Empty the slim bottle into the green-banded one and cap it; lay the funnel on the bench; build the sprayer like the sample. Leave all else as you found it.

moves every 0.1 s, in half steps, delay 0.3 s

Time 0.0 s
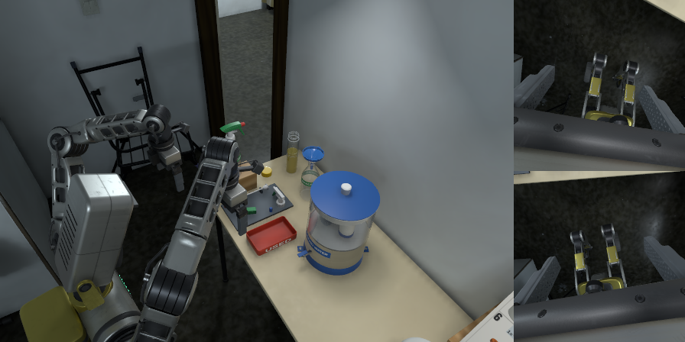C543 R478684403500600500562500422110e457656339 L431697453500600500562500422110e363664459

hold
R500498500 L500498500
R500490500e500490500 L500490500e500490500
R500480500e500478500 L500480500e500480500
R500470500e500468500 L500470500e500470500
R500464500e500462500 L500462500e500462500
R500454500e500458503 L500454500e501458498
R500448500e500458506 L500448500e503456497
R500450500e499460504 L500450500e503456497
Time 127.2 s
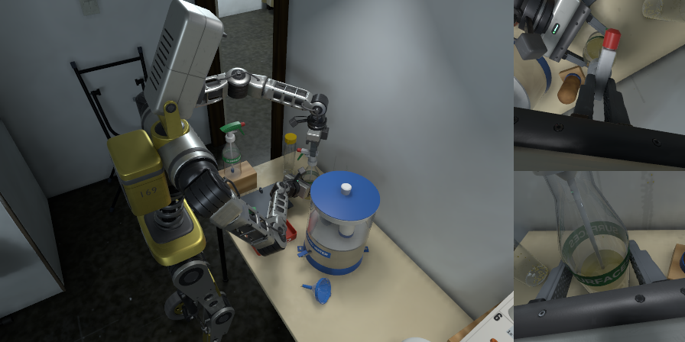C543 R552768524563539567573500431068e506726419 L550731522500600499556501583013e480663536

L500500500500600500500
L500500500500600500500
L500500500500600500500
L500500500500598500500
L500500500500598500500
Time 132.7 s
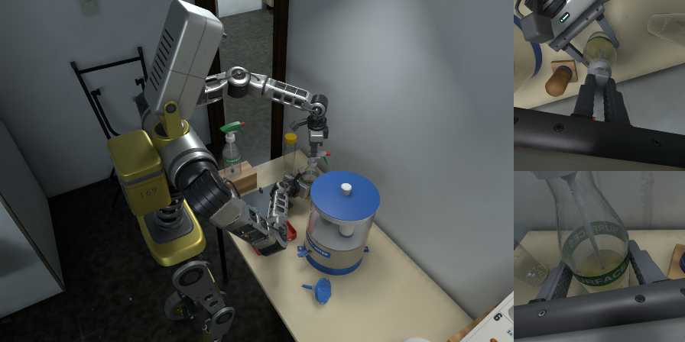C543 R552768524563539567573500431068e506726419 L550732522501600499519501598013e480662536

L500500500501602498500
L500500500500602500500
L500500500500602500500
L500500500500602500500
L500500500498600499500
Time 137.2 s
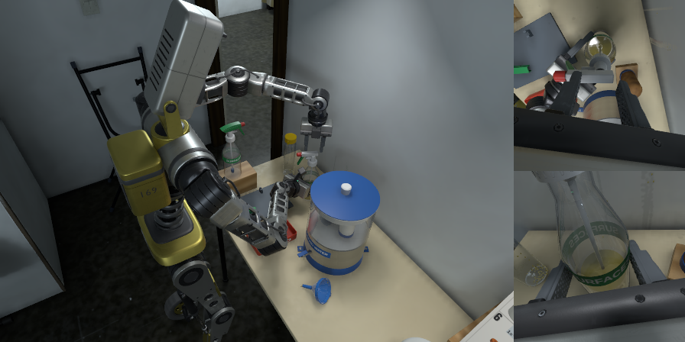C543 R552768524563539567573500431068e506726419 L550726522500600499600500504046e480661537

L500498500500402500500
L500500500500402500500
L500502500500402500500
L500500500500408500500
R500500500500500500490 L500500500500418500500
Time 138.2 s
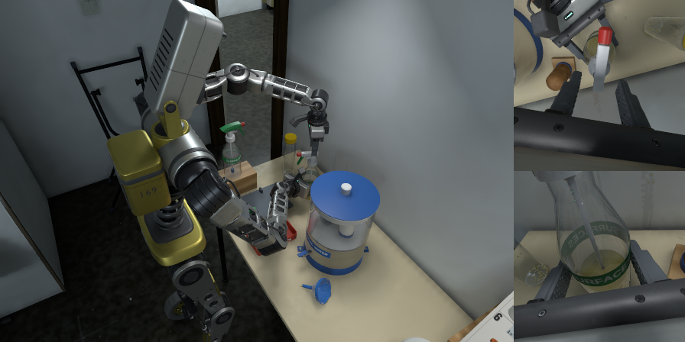C543 R552768524563539567573500431070e506726419 L550728522501600500496500600046e480659537

L500508500500500500462
L500500500
hold
hold
hold
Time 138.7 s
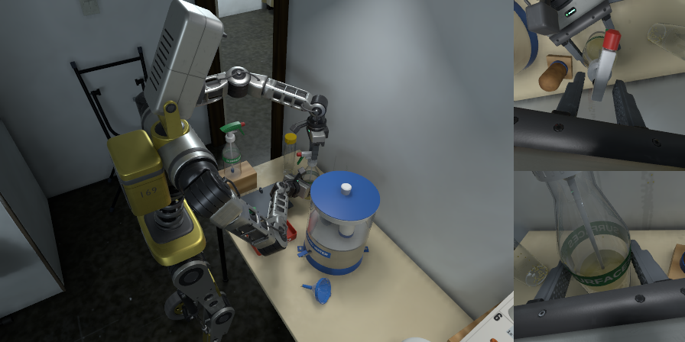C543 R552768524563539567573500431071e506726419 L550732522501600500492500600013e480662536

hold
L500500500500514500500
L500500500500528500500
L499500502500538500500
R500500500500500500500 L500500500500496500500
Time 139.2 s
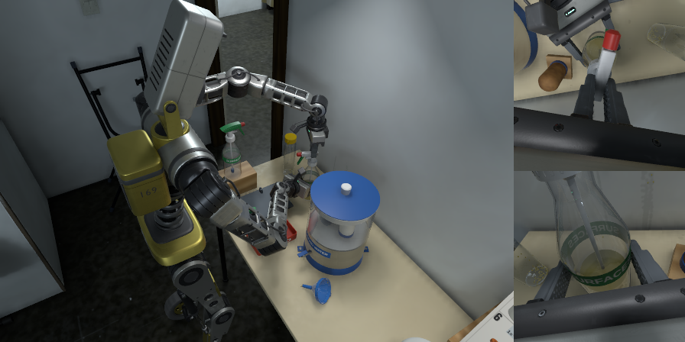C543 R552768524564539566572500431071e506726419 L550732522501600500494500600013e480662536

hold
R500500500500496500500
hold
hold
R500500500500498500525 L500500500500504500525
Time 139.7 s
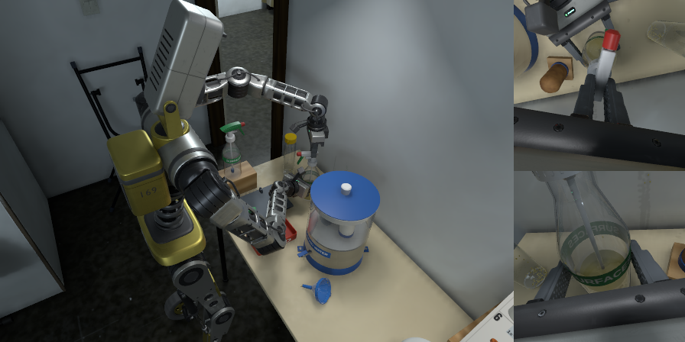C543 R552768524565539565571500429071e505726419 L550732522501600500496500600013e480662536

hold
hold
hold
hold
hold
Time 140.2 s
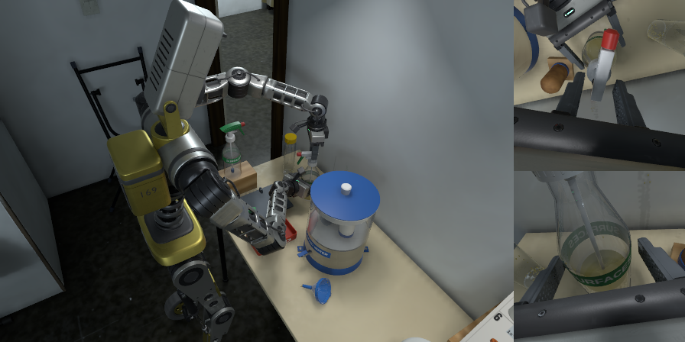C543 R552768524565539565571500429096e505726419 L550732522501600500498500600038e480662536

R498498499 L500498500
R486492485 L500476500
R471484470 L497452503
R457476458 L488442514
R451470453500498500460 L478446529
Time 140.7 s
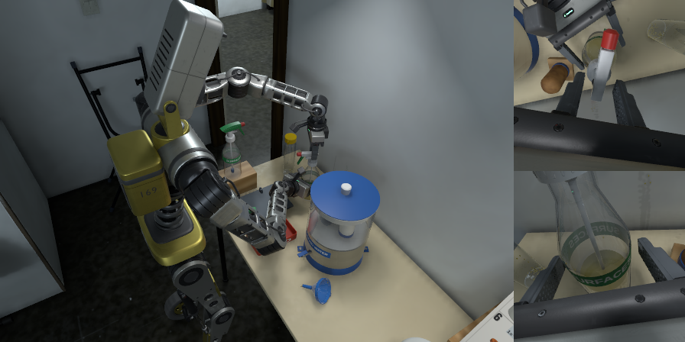C543 R551767523565539565571500430096e505727418 L550731522501600500498500600038e480661536

R451474455493494496460e507498446 L464456554
R456478462484486494460 L452468572
R458484475471470488477 L444474581
R459492486460456482500 L444476581
R459494489457448476500 L445476579
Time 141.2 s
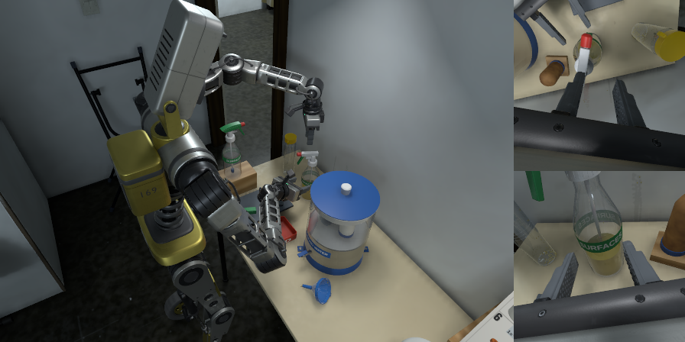C543 R537760510561543567576492436038e506727403 L541717535501600500498500600038e472652547

R459494489460444476500 L446476578
R458496490464442474500e565438495 L453478567
R458496490467440474500 L462484554
R455498491467442474500 L478492531
R454502489466444476500
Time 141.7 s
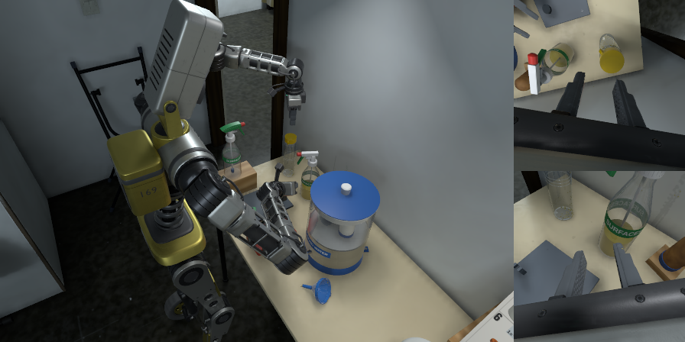C543 R527758507539556573590460482037e522714398 L528711553501600500498500600038e456648562

R449504488466444476500
R448506487464444474500
R444510489461444477500
R444512489459446478500e523434578
R442516487456446481500e514432591 L500500500
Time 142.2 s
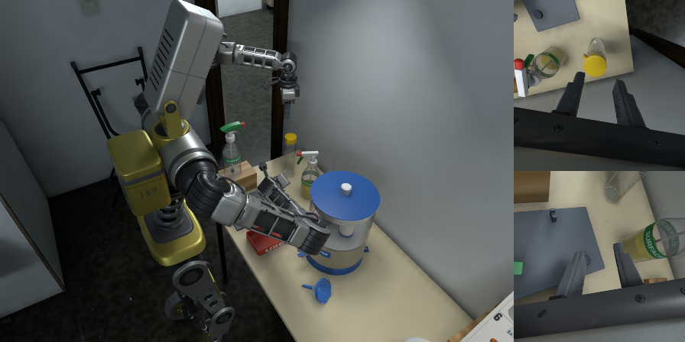C543 R513759504515575565568445548037e534698405 L526710557501600500498500600038e454648564

R439518485452448482500
R439518482451448484500
R438518483449446488500
R438518483451446492500
R441516483453448496500
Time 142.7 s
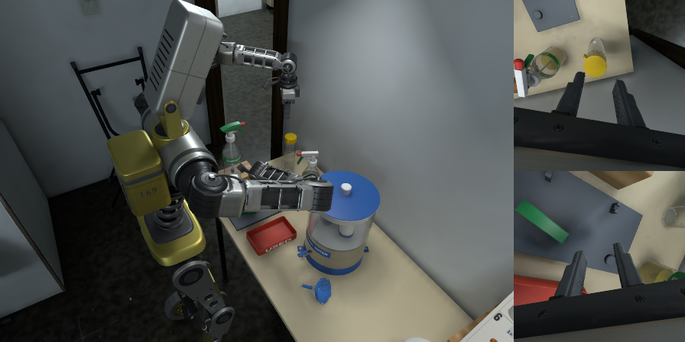C543 R498763501505593536529464589037e536682429 L526710557501600500498500600038e454648563

R454520486463460500500
R470524492477474502500
R484518494489488501500
R494506498496496502500
hold
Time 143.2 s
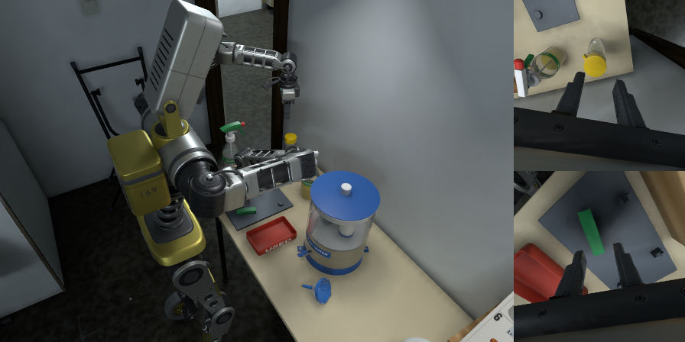C543 R485769497501600502489499599037e526679448 L526710557501600500498500600038e454648563

hold
R503518497501498498500
R504536495
R504542495500498500500
R503538497
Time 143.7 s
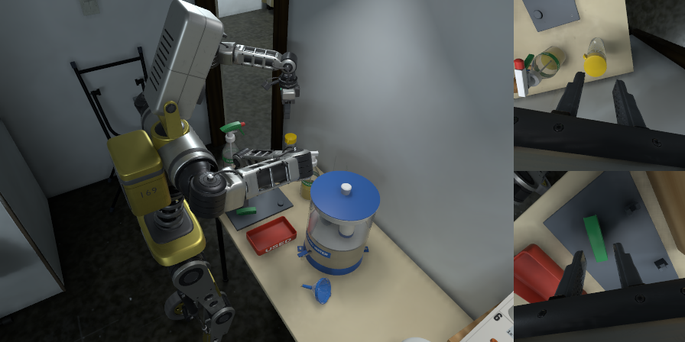C543 R485771497500600500486500599037e525680449 L526710557501600500498500600038e454648564

R501536496500498500500
R500532500
R500528500
R500524500
R500516500
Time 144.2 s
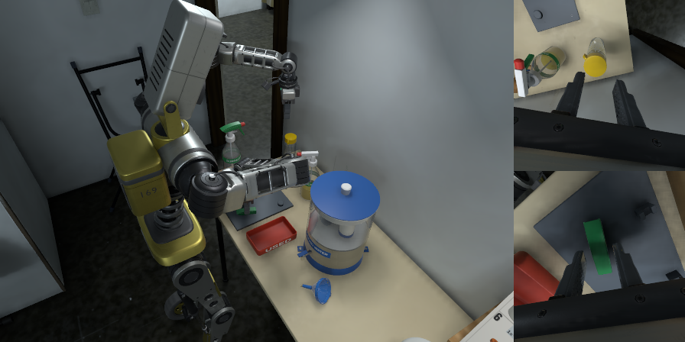C543 R485782496500600500485500599037e523687449 L526710557501600500498500600038e454648564

hold
hold
R500498500501500498476
hold
hold
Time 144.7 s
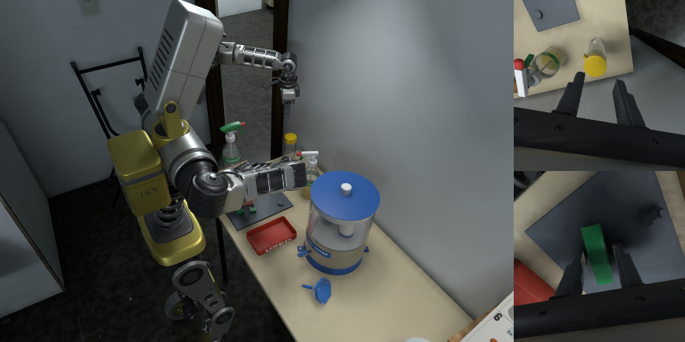C543 R485785496500600500485500599037e522689449 L526710557501600500498500600038e454648564

hold
hold
hold
R500476500499500502490
R500452500e514466499
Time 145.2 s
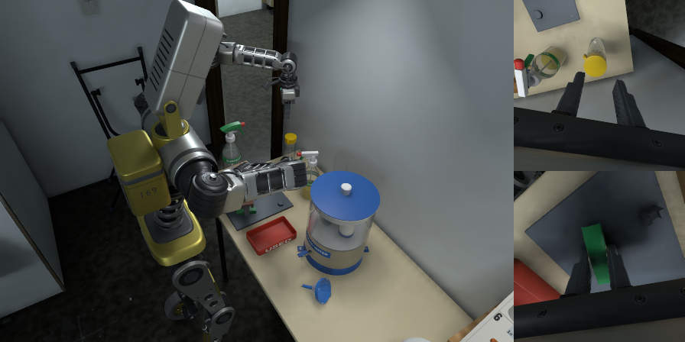C543 R485785496501600500485500599020e522689449 L526710557501600500498500600038e454648564

R506436502503506500500e520456496
R513432506504514498500e521452494
R531426516507534498500
R550420525510556498500
R562416529513568498500
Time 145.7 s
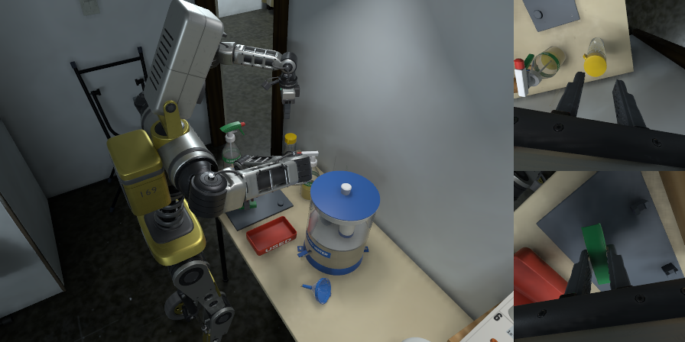C543 R486772496501600502490498599020e526681448 L526710557501600500498500600038e454648564

R565414532515572497500
R566414533517574499500
R565418532517574502500e517458475
R563422531517574504500
R560428531516574506500
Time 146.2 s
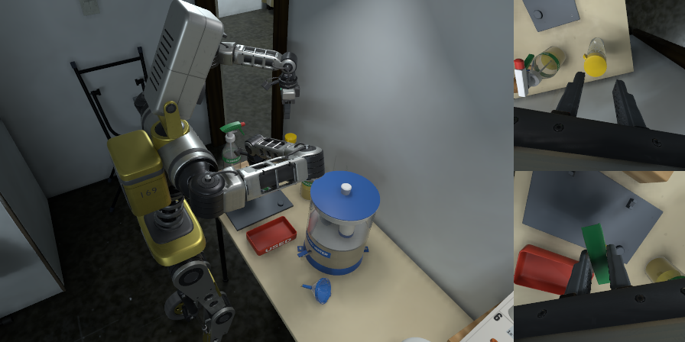C543 R502749504507599512548486587020e533669440 L526710557501600500498500600038e454648564

R560436528513574509500
R559444527514574512500
R554452523512572513500
R550460519508572515500e499484502
R548468518505572515500 Le498494499
